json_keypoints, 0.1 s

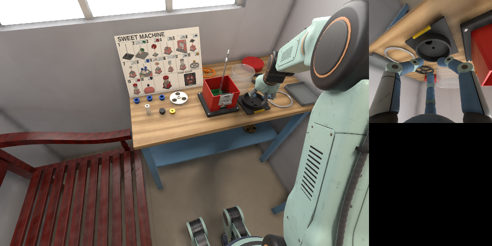R 519 -309 107, 38 -29 -88, 84 51 19, 34, tips 0 -25 147, 21 12 146, -22 12 147. Base. Camera 63 189 619, 59 -17 -79, -28 -96 0
{"arm": {"points": [473.5, -274.9, 213.0, 496.5, -323.0, 102.2, 541.4, -295.4, 112.6], "thumb": [0.0, -25.1, 146.8], "index": [21.3, 12.4, 146.2], "middle": [-21.5, 12.5, 146.5]}, "base": [0.0, 0.0, 0.000]}

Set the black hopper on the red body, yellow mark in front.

{"arm": {"points": [478.8, -288.1, 206.4, 491.3, -326.1, 90.1, 539.4, -304.9, 100.7], "thumb": [0.0, -25.0, 146.3], "index": [21.9, 12.6, 146.7], "middle": [-21.7, 12.6, 146.4]}, "base": [0.2, 0.0, 0.000]}
